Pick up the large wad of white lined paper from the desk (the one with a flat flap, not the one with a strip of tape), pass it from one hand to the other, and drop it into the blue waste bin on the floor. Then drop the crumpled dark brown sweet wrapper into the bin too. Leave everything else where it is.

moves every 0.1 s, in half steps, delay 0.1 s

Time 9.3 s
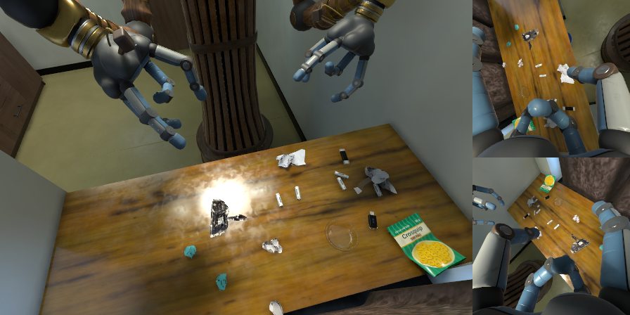C556 R468586336569571487428567481070t500455679i609500679m500545679r526500614e414598430 L554613383458585468440500580090t500555679i639500661m500445679r526500614e557613488

R500538504e500538496 L499538503e504538494
R501538502e500538496 L499538503e502538495
R501536502e500536496 L501538502e502538495
R500536504e500536496 L501536502e502538495
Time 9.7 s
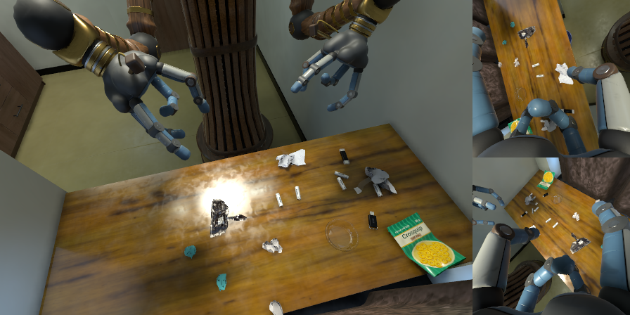C556 R468595336569571487428567481070t500455679i609500679m500545679r526500614e414607430 L554622383458585468440500580090t500555679i639500661m500445679r526500614e557622488

R499538503e500538496 L502538504e502538495
R501538502e500538496 L500540504e502540495
R501540502e500538496 L499542503e503540497
R499538503e500538496 L501538502e502538495
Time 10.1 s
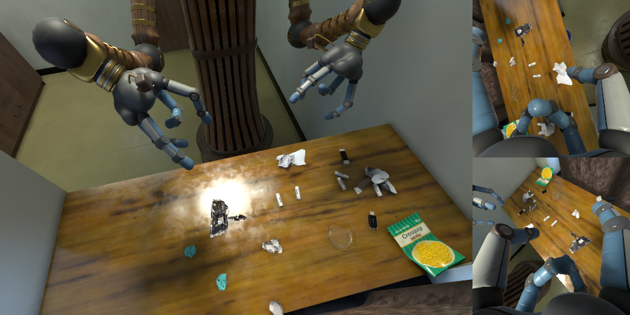C556 R468604336569571487428567481070t500455679i609500679m500545679r526500614e414617430 L554631383458585468440500580090t500555679i639500661m500445679r526500614e558631488

R500538504e501538497 L501538502e502538495
R502536504e500538496 L499538503e502538495
R501538502e500538496 L499540503e502540495
R499540503e500538496 L501540502e502540495
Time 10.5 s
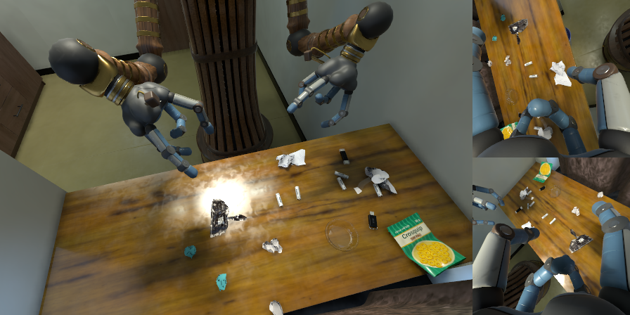C556 R468613336569571487428567481070t500455679i609500679m500545679r526500614e414626430 L554640383458585468440500580090t500555679i639500661m500445679r526500614e558640488

R499542503e501540497 L501542502e503540497
R501540502e501538497 L501540502e503540497
R501538502e500538496 L500538504e500538496
R501538502e500538496 L500538504e500538496
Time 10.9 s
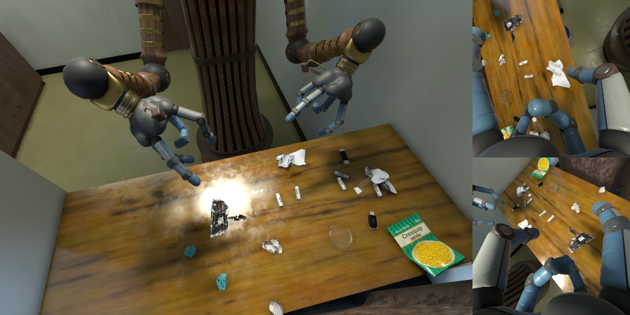C556 R468622336569571487428567481070t500455679i609500679m500545679r526500614e414635430 L554649383458585468440500580090t500555679i639500661m500445679r526500614e558649488

R500540504e501538497 L501540502e502538495
R500538504e501538497 L501538502e502538495
R501536502e500536496 L501538502e502538495
R501534502e500536494 L499534503e504538494
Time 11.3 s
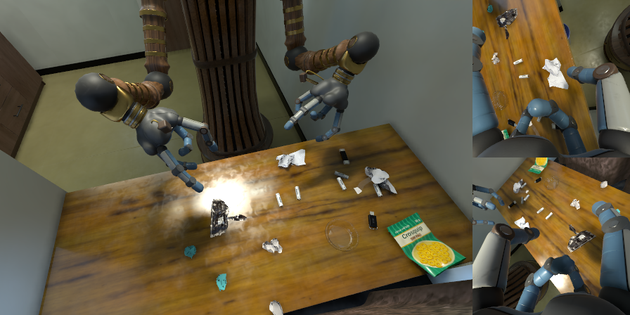C556 R468631336569571487428567481070t500455679i609500679m500545679r526500614e414644430 L554658383458585468440500580090t500555679i639500661m500445679r526500614e557658488

R499528503e501534491 L499528503e505536491
R499520503e501526491 L501520502e504528490
R501510502e500512494 L501512502e503514492
hold
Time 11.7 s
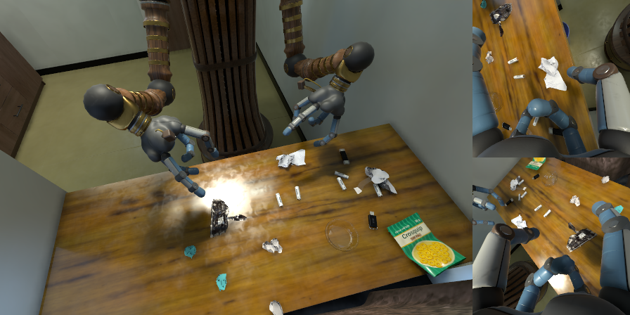C556 R468637336569571487428567481070t500455679i609500679m500545679r526500614e414650429 L554664383458585468440500580090t500555679i639500661m500445679r526500614e558664487

hold
hold
hold
L498502501
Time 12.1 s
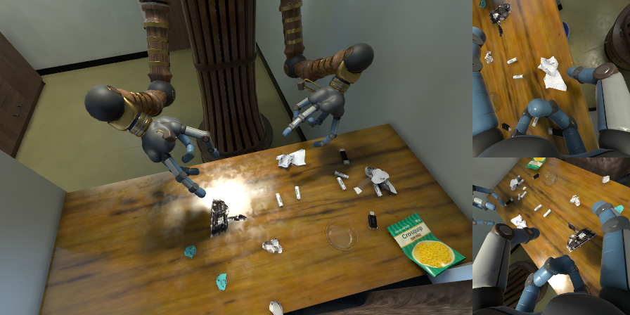C556 R468637336569571487428567481070t500455679i609500679m500545679r526500614e414650429 L554664383458585468440500580090t500555679i639500661m500445679r526500614e558664487

L489518494500502500500
L477538488
L469552483
L467556479498500501500
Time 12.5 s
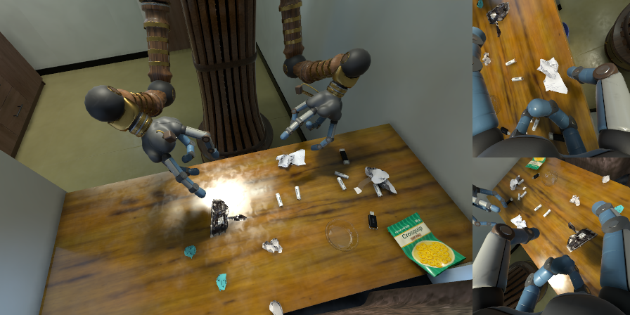C556 R468637336569571487428567481070t500455679i609500679m500545679r526500614e414650429 L551670381457585469441500581090t500555679i639500661m500445679r526500614e556665488

L468554481
L471552482
L474546485499502498500
L477536488
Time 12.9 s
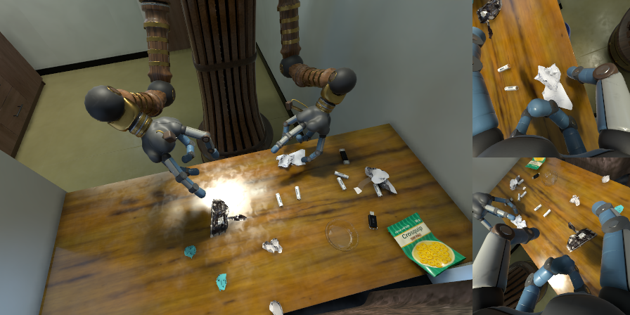C556 R468637336569571487428567481070t500455679i609500679m500545679r526500614e414650429 L544682376457585469442500581090t500555679i639500661m500445679r526500614e553666490

L484528492498500501500
L489520494
L495510498
hold
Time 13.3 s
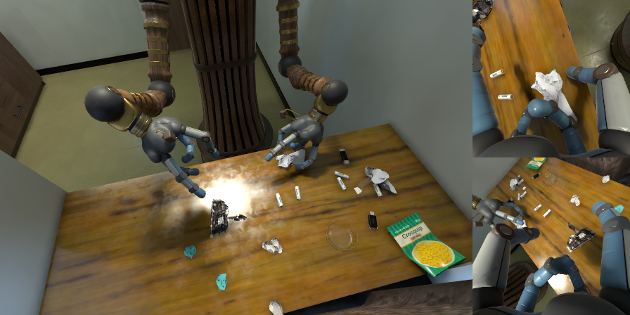C556 R468637336569571487428567481070t500455679i609500679m500545679r526500614e414650429 L540688374457585469442500581090t500555679i639500661m500445679r526500614e552667491

L501498502
hold
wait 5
Lt500490503m500506502
hold
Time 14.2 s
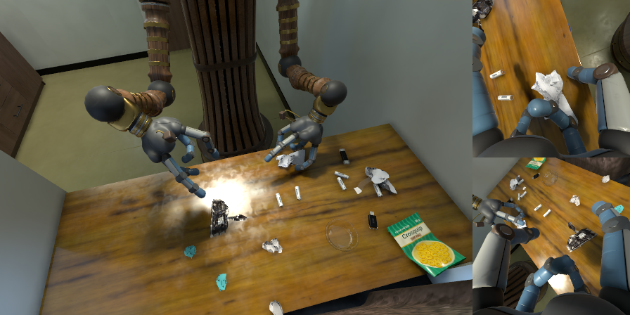C556 R468637336569571487428567481070t500455679i609500679m500545679r526500614e414650429 L540688374457585469442500581090t500555679i639500661m500445679r526500614e552667491

Lt500488502m500507502
Lt500483498m500507501
Lt500482497m500508501
Lm500510499
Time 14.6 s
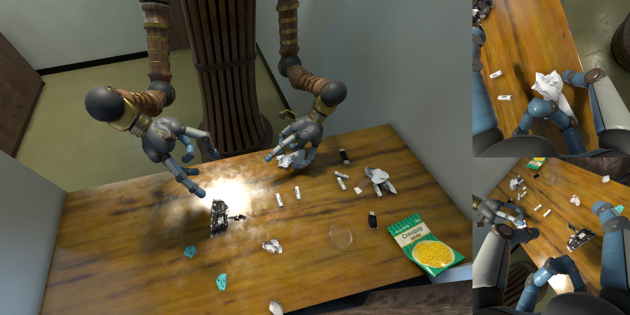C556 R468637336569571487428567481070t500455679i609500679m500545679r526500614e414650429 L540688374457585469442500581063t500536681i639500661m500454682r526500614e552667491

Lm500511499
Lm500511498
Lm500511498
Lm500508498
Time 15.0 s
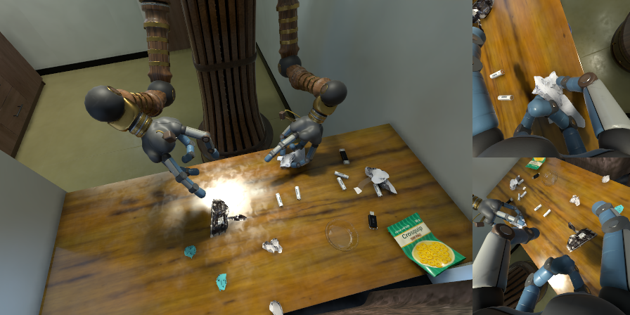C556 R468637336569571487428567481070t500455679i609500679m500545679r526500614e414650429 L540688374457585469442500581042t500527679i639500661m500466681r526500614e552667491

hold
hold
Lt500493500m500507500
Lt500494503
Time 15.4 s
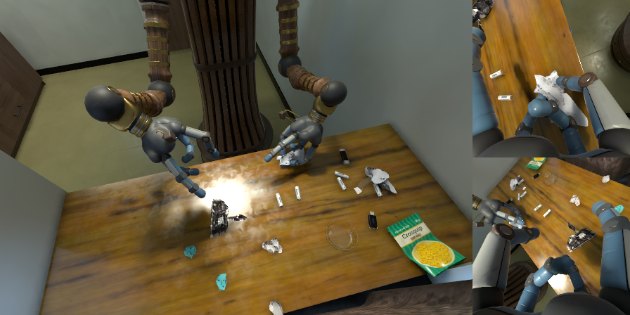C556 R468637336569571487428567481070t500455679i609500679m500545679r526500614e414650429 L540688374457585469442500581035t500527679i639500661m500472679r526500614e552667491

Lt500493502m500507500
Lt500488499m500507500
Lt500485495m500507500
Lt500488495m500507500
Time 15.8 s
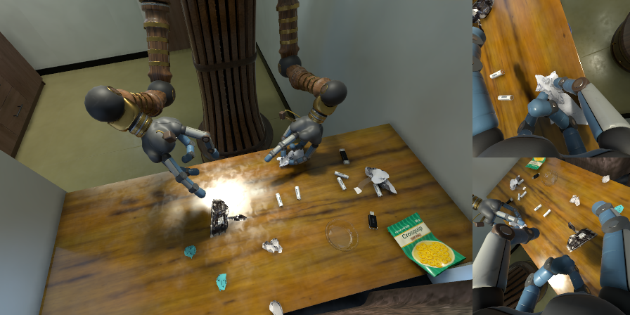C556 R468637336569571487428567481070t500455679i609500679m500545679r526500614e414650429 L540688374457585469442500581017t500516681i639500661m500479680r526500614e552667491

Lt500493496m500507499
Lm500509498
Lt500497498m500510496
hold
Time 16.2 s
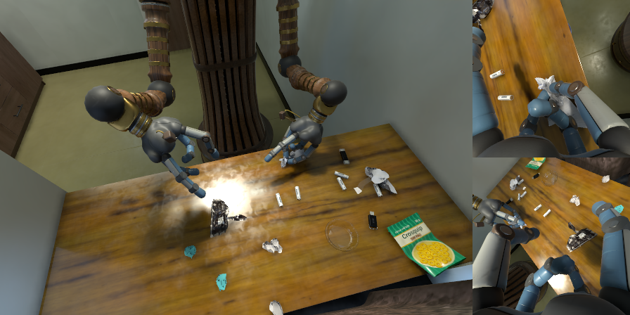C556 R468637336569571487428567481070t500455679i609500679m500545679r526500614e414650429 L540688374457585469442500581004t500508677i639500661m500484681r526500614e552667491

hold
hold
R505500502503502497500 L498474501502498504500
R512500502507504495500 L495450498502494510500
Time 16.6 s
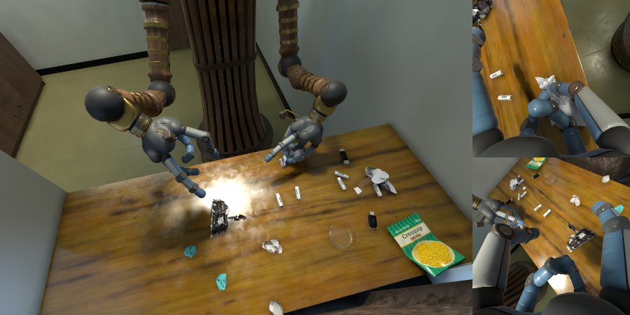C556 R468637336569571487428567481070t500455679i609500679m500545679r526500614e414650429 L540687374456585469442500581003t500508677i639500661m501486680r526500614e552666490

R518498501510506493500 L485432489504490516500
R522498500514506492500 L473424481504486520500
R526498500515508489500 L459422470505486522500
R526500500517510489500 L445430458506486524500
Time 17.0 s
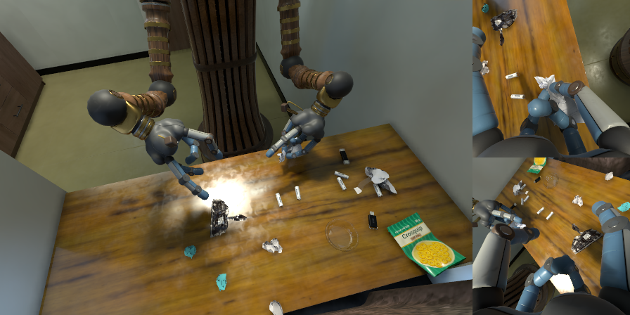C556 R472638336573568490432572491070t500455679i609500679m500545679r526500614e416649428 L535672370449580467435490576002t500508678i639500661m501486680r526500614e554663483

R526500500517510489500 L435444449506486524500
R526500500517508489500 L427456446505486522500
R522500500513508490500 L425462445502486521500
R518498501510506492500 L424466443502486521500
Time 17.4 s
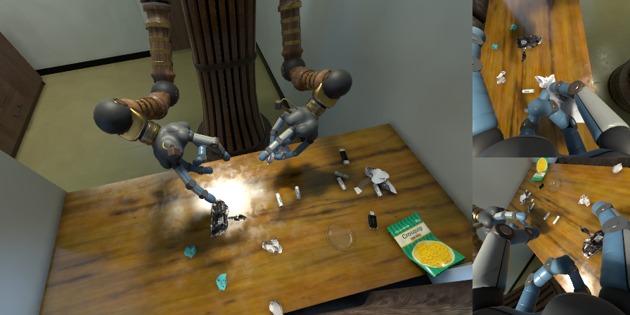C556 R478638335578563494438578505070t500455679i609500679m500545679r526500614e419650428 L520660358440572465431475568002t500508677i639500661m501486680r526500614e552659473

R510498504507504495500 L426468442502486521500
R503498503 L427468446502486521500
R501498502 L436472451501488519500
L449478461502490514500
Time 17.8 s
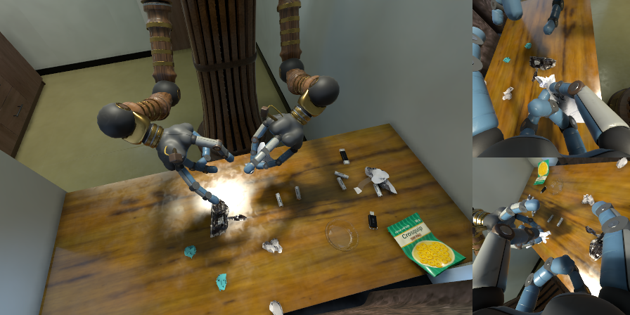C556 R480638335579560494440580510070t500455679i609500679m500545679r526500614e419650429 L504653345434564461429462559002t500508677i639500661m501487680r526500614e548655465

L472488479
L492496497499496503500
L503498503
L503498503498500501500
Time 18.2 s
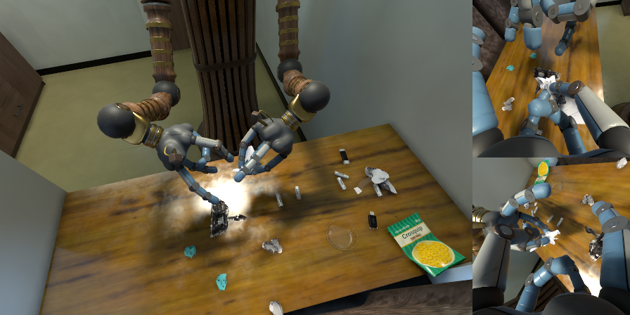C556 R480638335579560494440580510070t500455679i609500679m500545679r526500614e419650429 L498651341432561459429458556002t500508677i639500661m501487680r526500614e547654463

hold
hold
hold
hold
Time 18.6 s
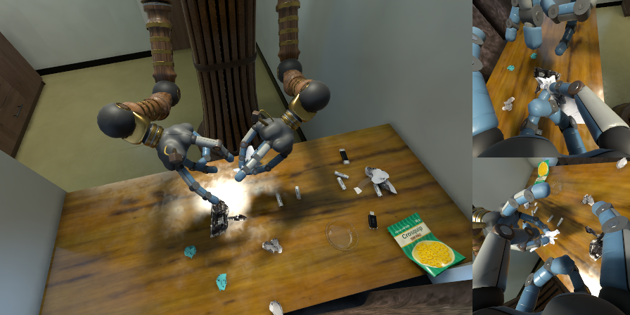C556 R480638335579560494440580510070t500455679i609500679m500545679r526500614e419650429 L498651341432561459429458556002t500508677i639500661m501487680r526500614e547654463

hold
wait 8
R522518501
R545536503
R552544504
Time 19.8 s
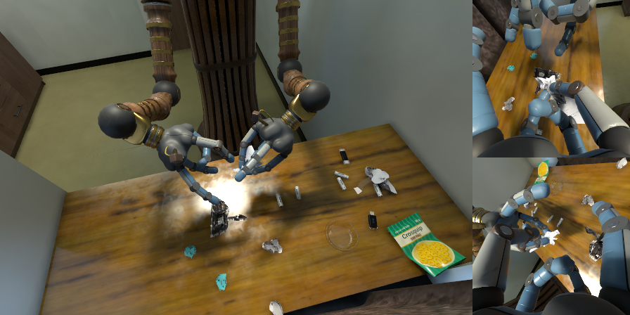C556 R483641335579560494440580510070t500455679i609500679m500545679r526500613e421651430 L498651341432561459429458556002t500508677i639500661m501487680r526500614e547654463

R547540504
R538534503
R528522504
R514510503
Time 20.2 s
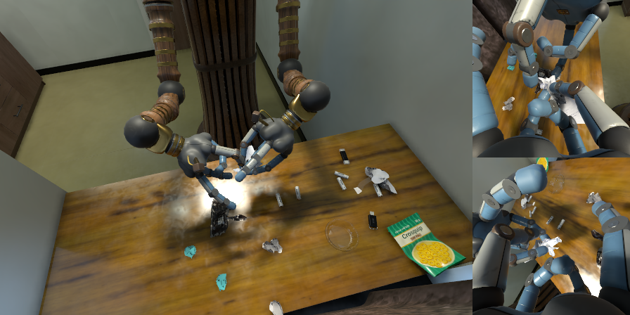C556 R492649335579560494440580510070t500455679i609500679m500545679r526500613e424653433 L498651341432561459429458556002t500508677i639500661m501487680r526500614e547654463

hold
hold
hold
Rt500508500m500492500
Rt500510503m500493502
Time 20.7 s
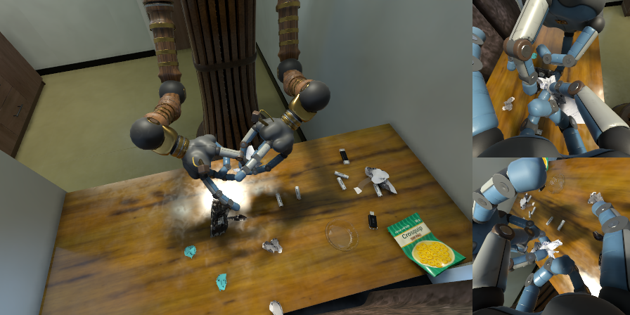C556 R493650335579560494440580510070t500455679i609500679m500545679r526500613e424653433 L498651341432561459429458556002t500508677i639500661m501487680r526500614e547654463

Rt500510502m500493501
Rt500510502m500493501
Rt500510501m500493501
Rt500510501m500493501
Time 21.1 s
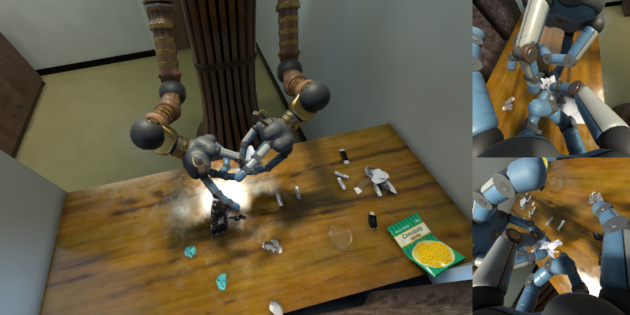C556 R493650335579560494440580510047t500469682i609500679m500536681r526500613e424653433 L498651341432561459429458556002t500508677i639500661m501487680r526500614e547654463

Rt500511500m500493501
Rt500514497m500493500
Rt500516495m500493500
Rm500493500
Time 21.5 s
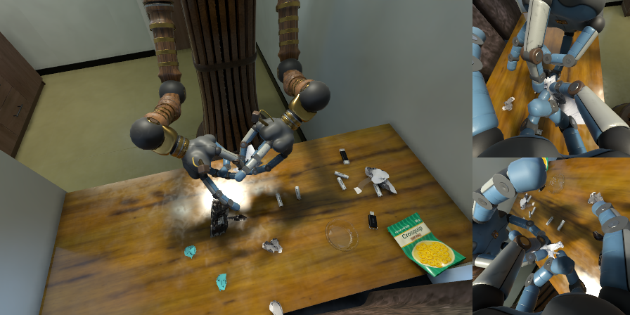C556 R493650335579560494440580510024t500484681i609500679m500528682r526500613e424653433 L498651341432561459429458556002t500508678i639500661m501487680r526500614e547654463

Rm500493500
Rm500492499
Rm500491498
Rm500489496
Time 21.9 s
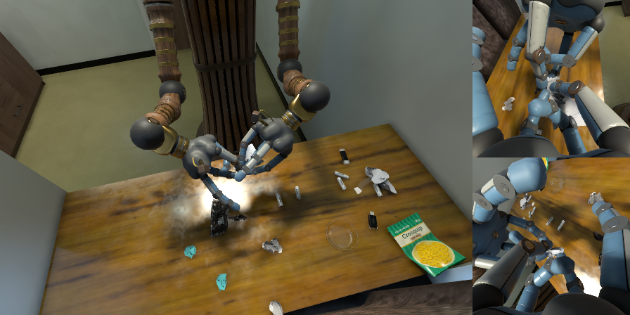C556 R493650335579560494440580510009t500491679i609500679m500520682r526500613e424653433 L498651341432561459429458557003t500509678i639500661m501487680r526500614e547654463

Rm500489496
R502498504m500491496
hold
hold
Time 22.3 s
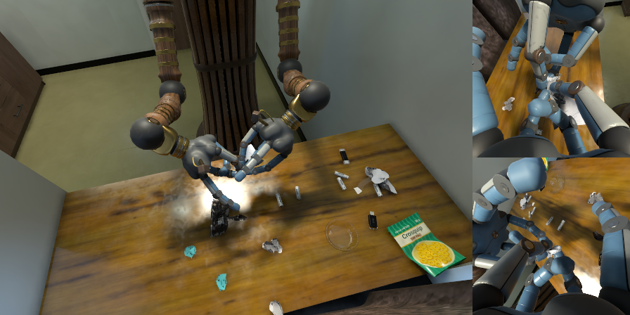C556 R493650335579560494440580510003t500490679i609500679m501513680r526500613e424653433 L498651341432561459429458557003t500509678i639500661m501487680r526500614e547654463

hold
hold
hold
hold
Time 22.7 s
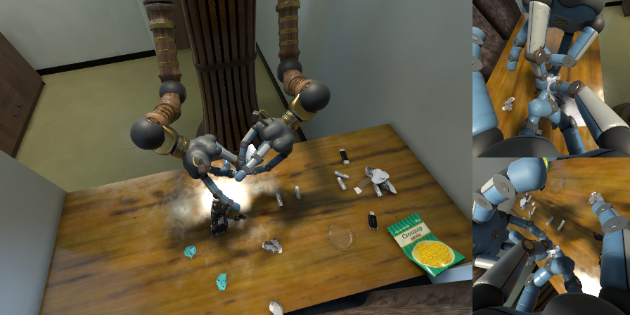C556 R493650335579560494440580510003t500490679i609500679m501513680r526500613e424653433 L498651341432561459429458557003t500509678i639500661m501487680r526500614e547654463

hold
hold
hold
hold
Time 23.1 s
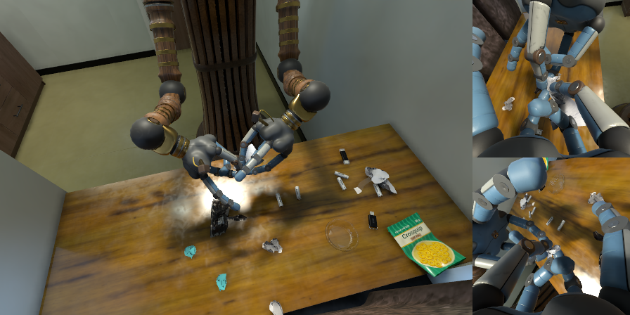C556 R493650335579560494440580510003t500490679i609500679m501513680r526500613e424653433 L498651341432561459429458557003t500509678i639500661m501487680r526500614e547654463

hold
hold
hold
hold
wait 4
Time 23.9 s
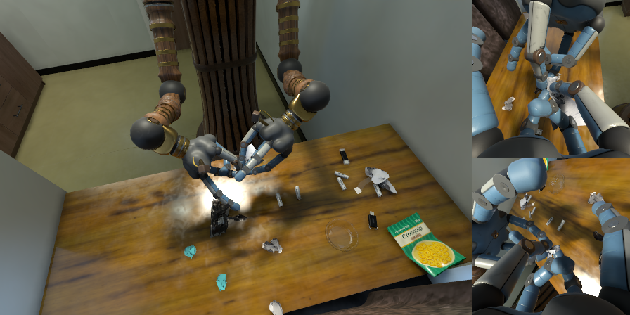C556 R493650335579560494440580510003t500490679i609500679m501512680r526500613e424653433 L498651341432561459429458557003t500509678i639500661m501487680r526500614e547654463

hold
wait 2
Lt500502500m499498500
Lt500512503m499493501
Lt500512503
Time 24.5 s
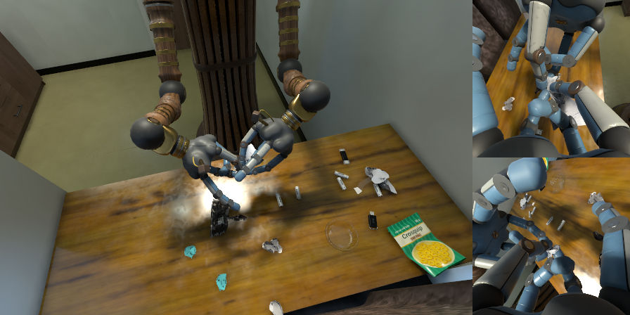C556 R493650335579560494440580510003t500490679i609500679m501512680r526500613e424653433 L498651341432561459429458557006t500511678i639500661m501485680r526500614e547654463

Lt500512502m500493501
Lt500512501m500493500
R501498502 Lt500512501m500493500
Lt500512501m500493500
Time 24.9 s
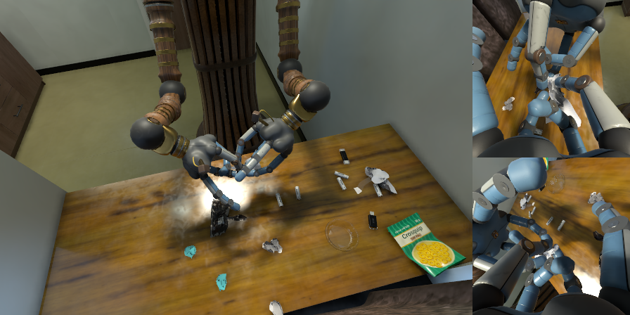C556 R493650335579560494440580510002t500490679i609500679m500512679r526500613e424653433 L498651341432561459429458556031t500528681i639500661m500477681r526500614e547654463

Lt500512500m500493500
Lt500512500m500493500
Lt500512499m500493500
Lt500510498m500493500
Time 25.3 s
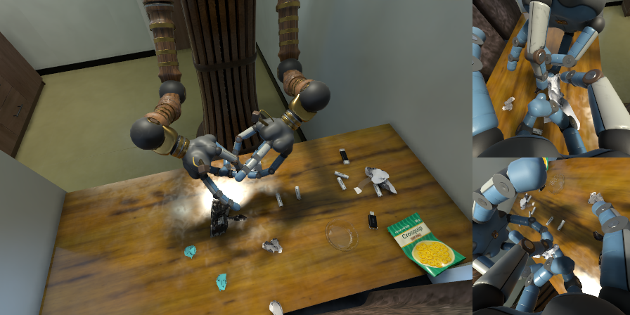C556 R493650335579560494440580510002t500490679i609500679m500512679r526500613e424653433 L498651341432561459429458556055t500543682i639500661m500469680r526500614e547654463

Lt500505497m500493499
Lm500493499
Lm500493499
Lm500493499
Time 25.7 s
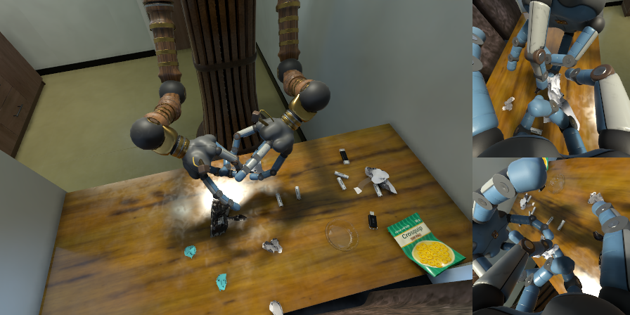C556 R493650335579560494440580510002t500490679i609500679m500512679r526500613e424653433 L498651341432561459429458556070t500550679i639500661m500461679r526500614e547654463

Lm500492499
Lm500492500
Lm500495500
hold
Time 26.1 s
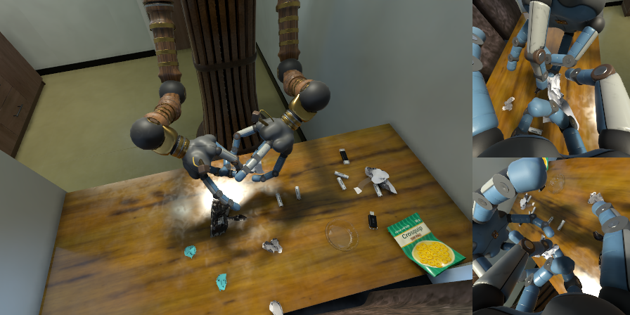C556 R493650335579560494440580510002t500490679i609500679m500512679r526500613e424653433 L498651341432561459429458556079t500550678i639500661m500452679r526500614e547654463

Lm500499500
hold
hold
hold
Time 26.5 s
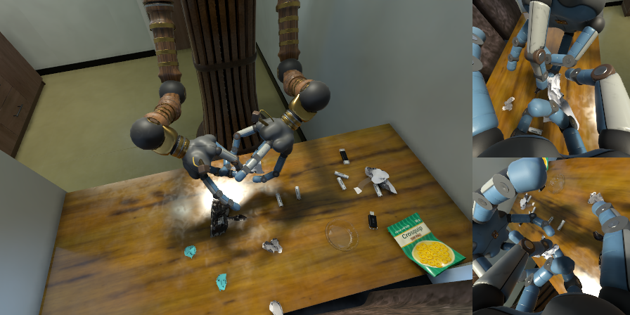C556 R493650335579560494440580510002t500490679i609500679m500512679r526500613e424653433 L498651341432561459429458556080t500550678i639500661m500451679r526500614e547654463

hold
hold
hold
hold
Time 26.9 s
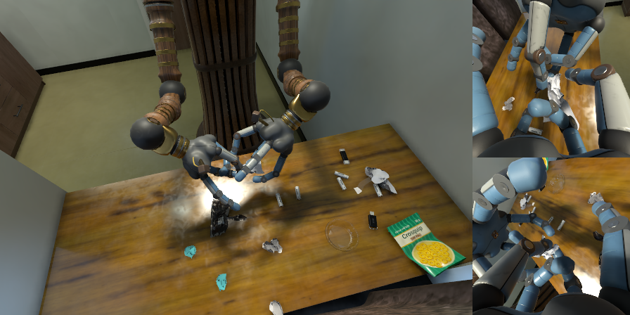C556 R493650335579560494440580510002t500490679i609500679m500512679r526500613e424653433 L498651341432561459429458556080t500550678i639500661m500450679r526500614e547654463

hold
hold
hold
hold
